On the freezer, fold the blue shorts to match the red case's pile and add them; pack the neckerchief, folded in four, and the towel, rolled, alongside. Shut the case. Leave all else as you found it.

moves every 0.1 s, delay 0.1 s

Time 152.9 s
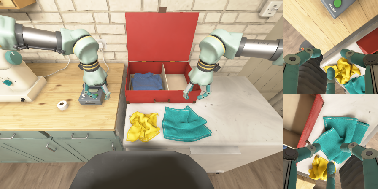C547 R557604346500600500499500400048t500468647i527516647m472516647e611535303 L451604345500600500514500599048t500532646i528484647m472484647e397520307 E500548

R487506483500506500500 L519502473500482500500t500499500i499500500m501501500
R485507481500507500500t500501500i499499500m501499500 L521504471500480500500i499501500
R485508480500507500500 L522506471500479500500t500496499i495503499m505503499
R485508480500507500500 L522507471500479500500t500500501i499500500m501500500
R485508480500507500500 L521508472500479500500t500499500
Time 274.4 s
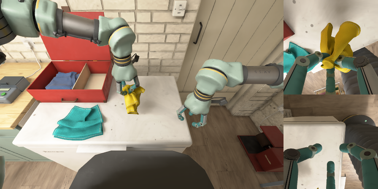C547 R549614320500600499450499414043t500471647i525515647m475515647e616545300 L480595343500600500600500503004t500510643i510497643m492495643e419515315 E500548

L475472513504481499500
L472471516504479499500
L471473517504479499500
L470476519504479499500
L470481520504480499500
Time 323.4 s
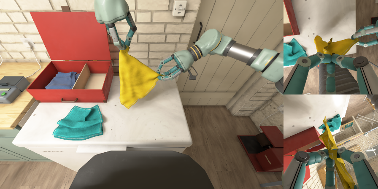C547 R517585356420556481465429439000t500492643i507504643m493502642e606551309 L482549353520597514588476541001t500510643i507498642m492496643e413498303 E500548

R503493503503503489500 L490511505497479499500
R504492503503503489500 L490512505496478499500
R503492503503503489500 L491512505496478499500
R503492503504504490500 L491512506497478499500i477511482
R503492504504504490500 L492512506497478499500
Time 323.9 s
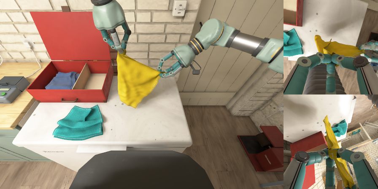C547 R519583358428568488452438438000t500492643i507504643m493502642e605543309 L478554356516598515571478567001t500510643i507498642m492496643e412501304 E500548

R504492504504503490500 L493513506497478499500
R504493504503503490500 L494513505497478499500
R503493503503503490500 L495513506497479499500
R502494504503504489500 L495513506497479499500
R502494504503504489500 L496512506497478499500
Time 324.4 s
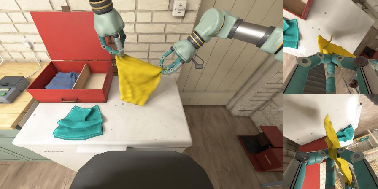C547 R521580360438578495441449438000t500492643i507504643m493502642e603536309 L475560359513598515546480586001t500510643i507498642m492496643e412503306 E500548

R502494504503504489500 L496512505497478500500
R502494504503504488500 L497511505497478500500
R501495504503504486500 L498511505498478500500
R501494504503504486500 L499511505499478499500e509504506
R501495504503505485500 L499511505499478499500
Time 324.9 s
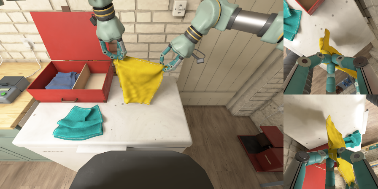C547 R522579363452588501430462440000t500492643i507503643m493502642e599528310 L474565362509599514517484597001t500510643i507498642m492496643e414505308 E500548

R501495504503505485500 L498511505499478499500
R501495504503505485500 L498510506499478500500
R501495505503505485500 L498510506499478500500m524513481
R500496505503505485500 L499510506499478500500
R500496505503504485500 L499510505499478499500
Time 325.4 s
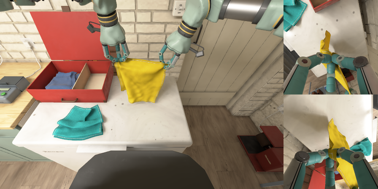C547 R523578365471595508420480444000t500492643i507503643m493502642e591519311 L473570365505599515486486598001t500510643i507498642m492496643e416506310 E500548

R500496505503504485500 L500510505499478499500
R500496504502504486500 L499510505499479499500
R500497503502504487500 L500509505499481500500
R500497503502504489500 L500507504499484500500
R500498502502503491500 L500505502500487500500
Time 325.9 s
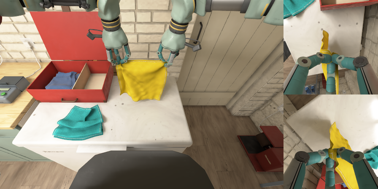C547 R524577368492599512414499448000t500491643i507503643m493502642e581512313 L473574367502599514457488590001t500510643i507498642m492496643e419509312 E500548

R501498501 L500503501
hold
L500499499500499500500
hold
hold
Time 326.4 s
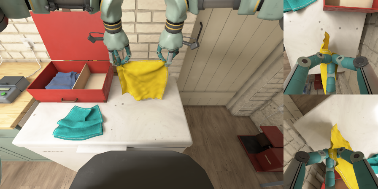C547 R525576369500599514413507450000t500491643i507503643m493502642e577510313 L473576368500599514447488584001t500510643i507498642m492496643e421509313 E500548

hold
hold
hold
R501499498 L500499498
hold
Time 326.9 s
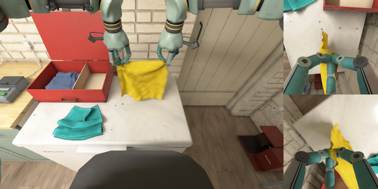C547 R525576369500599514413507450000t500491643i507503643m493502642e577510313 L473576368500599514447488584001t500510643i507498642m492496643e421509313 E500548

hold
hold
hold
hold
hold
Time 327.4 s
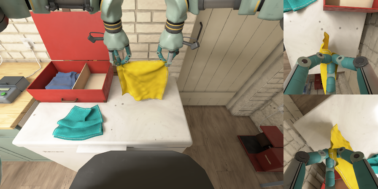C547 R525577369500599514413507450000t500491643i507503643m493502642e577510313 L473576368500599514447488584001t500510643i507498642m492496643e421509313 E500548

hold
hold
hold
hold
R500501499 L499504498
R501503498 L499510498
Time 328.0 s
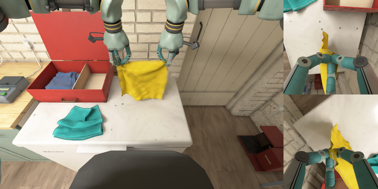C547 R525577369500599514413507450000t500491643i507503643m493502642e577510313 L473576368500599514447488584001t500510643i507498642m492496643e421509313 E500548

R501507498 L497518498
R502509498 L496523498
R502512498 L496526498
R502514497 L496527497
R502516494 L498527494
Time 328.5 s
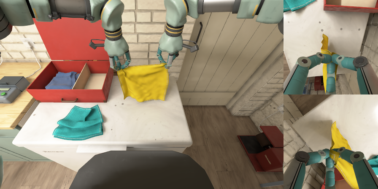C547 R525580369500599514413507450000t500492643i507503643m493502642e578512314 L472583368500599514447488584001t500510643i507498642m492496643e419513314 E500548

R501518491 L498525491
R501519484 L499523484
R501520478 L498521478
R501520473e509505499 L498521473
R502520471 L498520471
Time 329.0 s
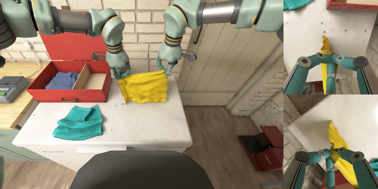C547 R525588365500599514413507450000t500492643i507503643m493502642e581515314 L472594364500599514447488584001t500510643i507498642m492496643e416518315 E500548

R501520472 L499520472
R501520473 L499520473
R501520473 L499520474
R501519473 L499520474
R501519473 L498519473
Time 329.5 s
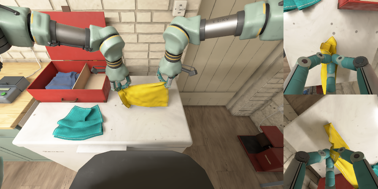C547 R525596354500599514413507450000t500492643i507503643m493502642e585517314 L472603354501599514447488584001t500510643i507498642m492496643e412521315 E500548

R501518473 L498519473
R501518473 L498518473e498506501
R501518473 L498519473e499507502
R501519473 L499519473
R502519473 L499519473
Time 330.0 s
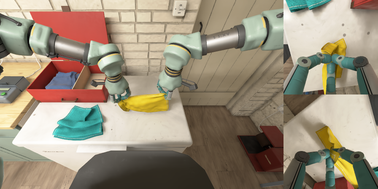C547 R525604344500599514413507450000t500492643i507503643m493502642e588520314 L472611344501599514447488584001t500510643i507498642m492496643e410524315 E500548

R501518473 L499519473
R501518473 L498518473
R501517474 L498518474
R501516475 L498516475
R501513479 L499514479
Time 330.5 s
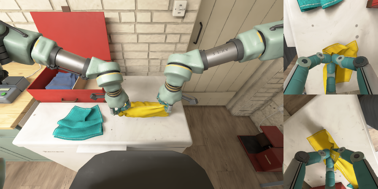C547 R525613334500599514413507450000t500492643i507503643m493502642e588525315 L472619333501599514447488584001t500510643i507498642m492496643e410528317 E500548

R501510483 L499510483
R502506489 L499506489
hold
hold
R501499498
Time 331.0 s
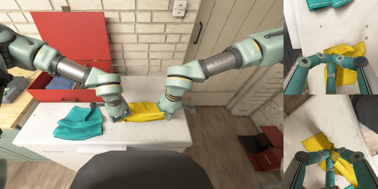C547 R525617328500599514413507450000t500492643i507503643m493502642e589528316 L472623327501599514447488584001t500510643i507498642m492496643e410532317 E500548

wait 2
R501499496 L498500496
R501500493499500499500 L498500492499500501500
R501501489 L497501487
R501502486498500499500e498500501 L497501483498500501500
R502503483498500500500e499501500 L497501480498499500500
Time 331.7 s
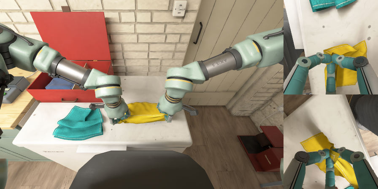C547 R525617326500599513414506450000t500492643i507503643m493502642e588528316 L472623325500599513447489584001t500510643i507498642m492496643e410532317 E500548

R502503481497500500500 L497501478497499500500
R502503481497500500500 L496501477
R501503481 L496502476497500501500
R501503482497500499500 L496502477497500501500e501501501
R501503483 L496502479497500501500
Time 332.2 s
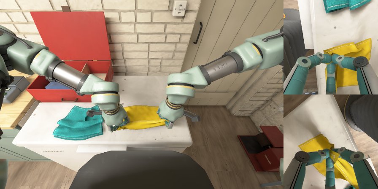C547 R525619319500600510414505450000t500492643i507503643m493502642e588529316 L471624316501599510447492585001t500510643i507498642m492496643e409533318 E500548

R502502485498501499500 L496501482
R502501487498501500500 L496501485498500501500
hold
hold
hold
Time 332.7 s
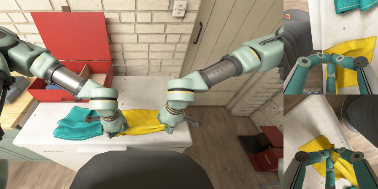C547 R525620314499600507413503450000t500492643i507504643m493502642e588530317 L471625311501600507448494585001t500510643i507498642m492496643e410534318 E500548

hold
R503499502499500499500 L497499502
R503499506498500499500 L497500506499499501500
R503500512497500499500 L497500512
R503500517496500499500 L497501517
R503500521496500500500 L497502521499500501500
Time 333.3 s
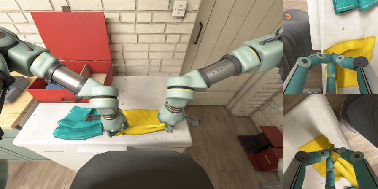C547 R525621316500600505413502450000t500492643i507504643m493502642e588531317 L471625312501600507447495585001t500510643i507498642m492496643e409534318 E500548

R503500524496500500500 L497503522
R503501524495500500500 L497504522499499501500
R504502525495501499500 L497504522499499501500
R504504524494501499500 L497505521
R504506524494500499500 L497506520499500501500
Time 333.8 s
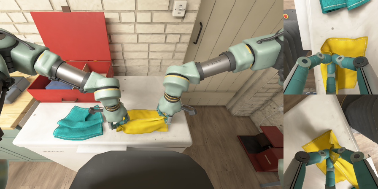C547 R525622325499600499414499450000t500492643i507504643m493502642e588532317 L471627321501600505447496585001t500510643i507498642m492496643e408535318 E500548

R503508524494500500500 L497507519
R503510524495500500500 L497507518499500501500e504504502
R503511523495500500500 L497508518499499501500e504503502
R503512521494500499500e489511506 L497508517
R504513520494500499500e486511507 L497509517
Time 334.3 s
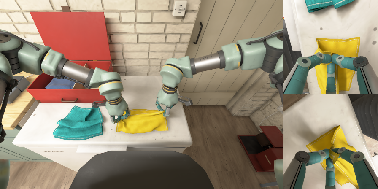C547 R525625335499600491414495450000t500492643i507504643m494503642e586536319 L471629330501600504447497585001t500510643i507498642m492496643e410536318 E500548

R503514520494500499500 L497510516
R503516519494500500500 L497513515
R503518518493500500500 L497514514
R503518517494500500500 L497514512
R503519516494501499500 L497514511
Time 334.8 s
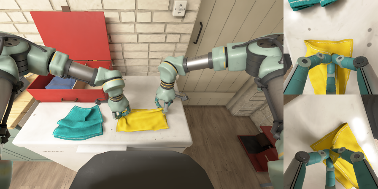C547 R525631343500598481414490451000t500492643i507504643m494503642e580541321 L471634337501600504447497585001t500510643i507498642m492496643e412539319 E500548

R503519514495500499500 L497515509
R503518512495500499500 L497514507
R503516508496500500500 L497512505500500501500
R503512506 L497510503
R503508503
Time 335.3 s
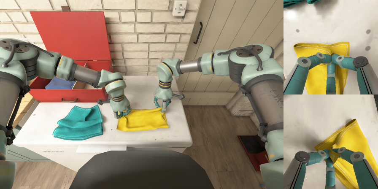C547 R525639348500596474413487452000t500492643i507504643m494503642e574549324 L471640341501600504447497585001t500510643i507498642m492496643e413544320 E500548

R503503502499500499500
hold
hold
hold
hold
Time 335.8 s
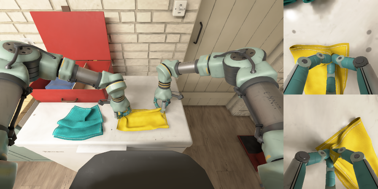C547 R525642349500596472413486452000t500492643i507504643m494503642e572551324 L471641342501600504447497585001t500510643i507498642m492496643e414545321 E500548

R503501500 L498502501498500501500
R502502501 L499504503496500501500
R502504502 L499506504
R502504503t500518488i476486480m523488482 L499506505t500482489i478511483m524513481
R502502503t500509493i485491488m514493490 L498504504t500491494i486506490m516508489
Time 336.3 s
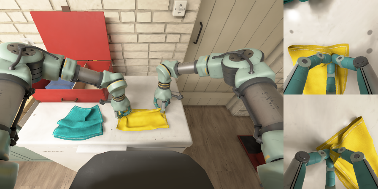C547 R525643350500596472413486452000t500492643i507504643m494503642e571552324 L471643343501600501447500585001t500510643i507498642m492496643e415546321 E500548

R503500503501500500500t500491500i504502499m495504500 L497502503t500507501i504496501m498498500
R503497503t500479503i518511503m481512504 L497500503t500519503i518488504m484490503
R503496504t500476504i521512504m478514505 L497500504t500521504i521486505m482488504
R502494505i518511504 L499498505i517489504m484490503
R501493505t500494501i508505501m492505502 L499497504t500506501i508495502m492495502
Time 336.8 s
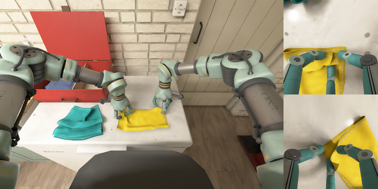C547 R526643352500596472413486452038t500472646i523513646m477513646e571553324 L470644345500600500447500585036t500528646i522487646m478487646e415548321 E500548

R501491505i502501500 L499496503t500501500i502499500m498499500
R501489504 L499494502t500499500
R501487504m501500500 L499492502
R501484503 L499488501
R501480502 L500482500
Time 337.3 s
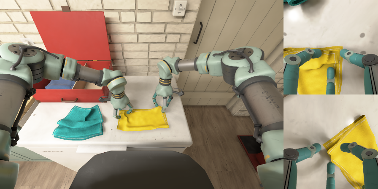C547 R527639354500596472413486452047t500469647i527516646m473516647e570551324 L470643346500600500447500585044t500530647i526485646m474485646e415547321 E500548

R501475501 L500474499
R501469500 L500466499
R500467499 L500461499
R500474499 L500470498
R500485498 L500482498
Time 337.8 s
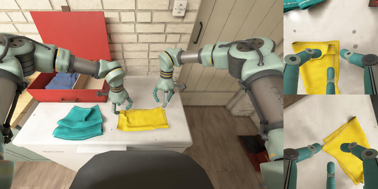C547 R527629355500596473413486452047t500469647i527516646m473516647e572544324 L470631347500600501447500585044t500530647i526485646m474485646e413540320 E500548

hold
hold
hold
hold
R494499498501497501500t500501500i499500500 L499498492501502500500
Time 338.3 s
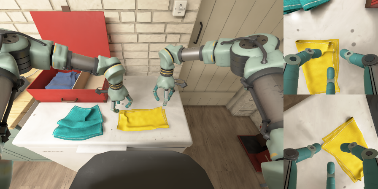C547 R527627355500596472413486452046t500469647i527516646m473516647e572542323 L470629346500600500447500585044t500530647i526485646m474485646e413537319 E500548

R487499497502494501500t500501500i499500500 L497497485502504500500t500499500
R476499496503489502500t500504499i495497499m506496498 L495497476504507500500i499501500m501501500
R468500494504486503500t500503500i498498500m503498500 L494496470506510500500i501500500m500501500
R462500493505483504500t500504499i495497499m505497499 L493496466507513501500t500496499i496503499m505503499
R458501492506481505500t500509497i489494496m511494496 L494496465508514501500t500499500i498501500m501501500e493490495
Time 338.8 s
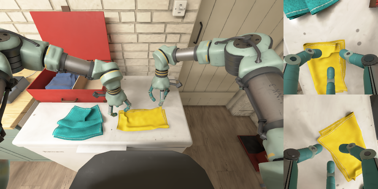C547 R519627354501597476420486441039t500472646i524514646m477514646e568542324 L468628339500600505455495589043t500529647i526485646m474486646e410536318 E500548

R456502492507480505500t500501500i498499500m502499500 L495498467507514501500t500496499i496502499m504502499e496490496
R455503491507481504500t500505499i494497498m506496498 L498498470507513501500t500501501i500500501m499499501e500492498
R454504490506482503500t500496502i505503502m494503502 L500500472505512502500t500501500
R453504490506483502500m495503502 L501500473504511502500i501499501
R453505490506483502500i505503502 L502501475503510502500
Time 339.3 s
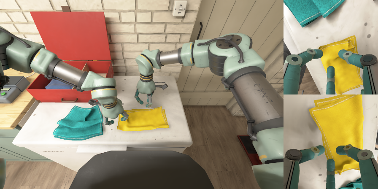C547 R501629352501599484440488421030t500476646i519511645m481511645e557543326 L467628327500599515472486595039t500527647i524486647m476486647e408532316 E500548

R453506490506484502500 L502502477503510502500
R455507489507484502500 L503503480503510501500
R457509489507484502500 L504504484503510501500
R461513488506485502500 L505505489503510502500
R464518489506486502500 L505507493502509502500
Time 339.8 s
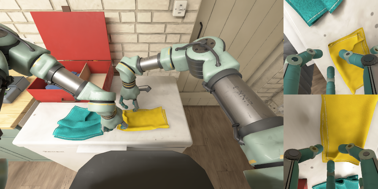C547 R482632348501600494460495408037t500474646i523513646m477513647e542545326 L468629319500598519487481597040t500528646i524486647m476486647e410532318 E500548

R472525491505488501500 L505508496501508502500
R480530493504491501500 L504509498501506501500
R489529495503494501500 L503507499
R495524496 L502505499
R500515498
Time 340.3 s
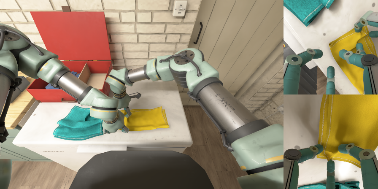C547 R472643345500600499474499404037t500474646i523513646m477513647e532552324 L469633318501598521496479598040t500528646i524486647m476486647e414534319 E500548

hold
R502504498
Ri501500501
Rt500499500m499500500
hold
Rt500499501m498501501
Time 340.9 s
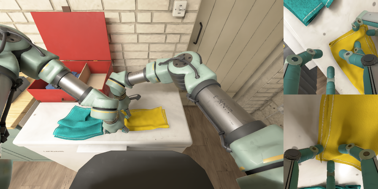C547 R471645346500600500474500403037t500474646i523513646m477513646e531554324 L469633319501598521496479598040t500528646i524486647m476486647e414535320 E500548

hold
Ri502501502
Rt500498501
L502499500
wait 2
Ri503501502
hold
Rt500497501m498501501
hold
Rt500502499i498498499m502498499
Rt500508498i491495497m509495497
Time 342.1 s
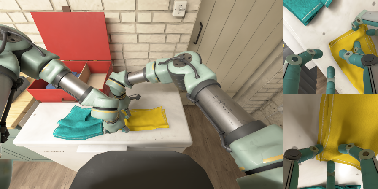C547 R471645346500600500474500403037t500473647i523513646m477513646e531554324 L470633319501598521496479598040t500528646i524486647m476486647e414535320 E500548

Rt500512496i485491494m515491494
Rt500513495i484491493m516491493
Rt500514494i483490490m517490490
Rt500508497i490495495m510495495
R502499498t500502501i497499500m502499500
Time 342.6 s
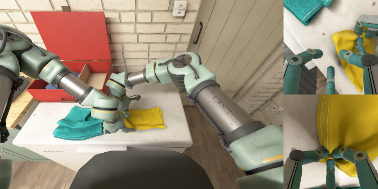C547 R472646345500600500474500403005t500488641i508505640m492504640e531555324 L470633319501598521496479598040t500528646i524486647m476486647e414535320 E500548

Rt500499502i501501502m499501502
Ri500500501
Rt500499502i501500502m499501502
Rt500502500i497498499m503498499
Rt500503499i495497498m505497498
Rt500509496i488493493m511493493
R502501498t500510495i487492492m513492492
Rt500516491i480488485m520488485
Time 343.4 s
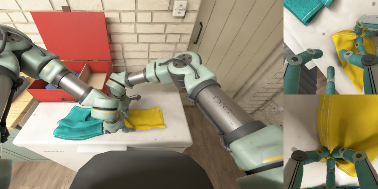C547 R472646345500600500474500403005t500488643i508505642m491505642e531555324 L470633319501598521496479598040t500528646i524486647m476486647e414535320 E500548

Rt500518490i478487483m522487484
R503501498m522487483
Ri477487483
Rt500518489i477486482
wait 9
R503499498497501499500
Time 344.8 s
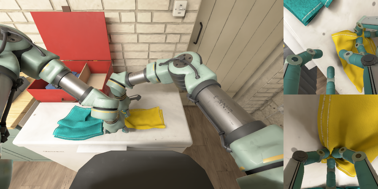C547 R472646345500600500475500403004t500489643i508505642m493505642e532555324 L470633319501598521496479598040t500528646i524486647m476486647e414535320 E500548

R503497499494501499500
R502495499491500500500
R501493500488500500500
R501491500486500500500
R501490500484500500500
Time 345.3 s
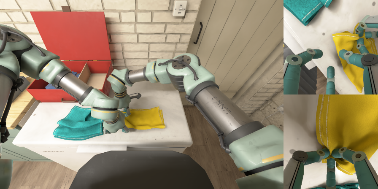C547 R472645345501599490474490404004t500489643i508505642m493505642e531556324 L470633319501598521496479598040t500528646i524486647m476486647e414535320 E500548

R501491501484500501500
R501492501485500501500
R501494501487500501500
R501495500490500500500
hold
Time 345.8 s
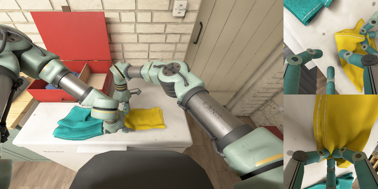C547 R472642346500595469474470408003t500489643i508505642m493505642e524560321 L470633319501598521496479598040t500528646i524486647m476486647e414535320 E500548

hold
hold
hold
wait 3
R503498497
hold
